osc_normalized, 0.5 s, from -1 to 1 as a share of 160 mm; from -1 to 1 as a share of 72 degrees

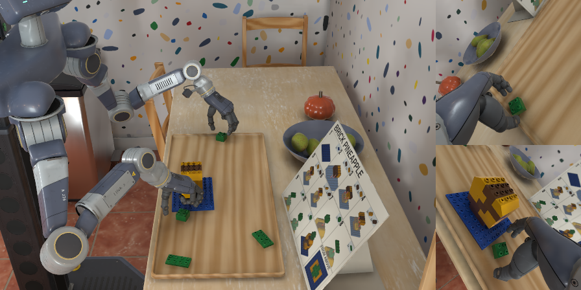R 395 -113 790, 0 0 -100, 89 46 0, 78, tips 15 -1 124, 23 95 126, 6 89 124, -10 41 66, -21 39 60. L 517 321 790, 0 0 -100, -91 42 0, 51, tips 15 -14 124, 24 -79 125, 6 -79 125, -10 -40 66, -21 -39 60. Base. Camera 512 -1270 1734, 0 84 -54, 100 -1 -2

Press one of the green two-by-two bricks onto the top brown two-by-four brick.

[0.000, 0.000, 0.000, 0.000, 0.000, 0.000, -0.51, 0.000, -0.055, -0.006, -0.041, 0.054, -0.012, 0.000, -0.207, -0.268, 0.000, 0.000, 0.000, 0.000, 0.000, 0.000, 0.000, 0.000, 0.000, 0.000, 0.000, 0.000, -0.05, 0.000, 0.000, 0.000, 0.000, 0.000, 0.000, 0.000, 0.000, 0.000, 0.000, 0.000, 0.000, 0.000, 0.000, 0.000, 0.000, 0.000, 0.000]
